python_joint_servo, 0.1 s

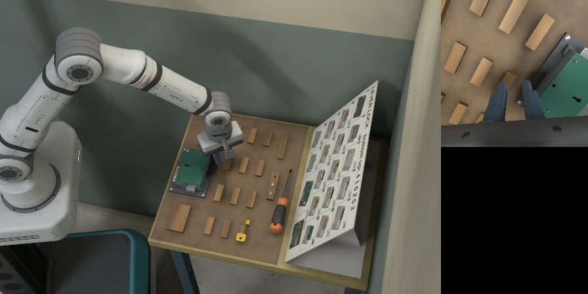R joints -4 35 105 0 41 76, 586 39 63, -1 0 -100, -95 -32 0, 20. Torso joints 516. Base. Camera 645 -918 1544, -4 56 -83, 100 -6 -8
arm.servo_j([-0.074, 0.604, 1.827, 0.001, 0.716, 1.319])
arm.gripper.move(0.020)
torso.move(0.516)
base.move(0.000, 0.000, 0.000)

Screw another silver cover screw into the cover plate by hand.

arm.servo_j([-0.040, 0.658, 1.723, -0.004, 0.765, 0.787])
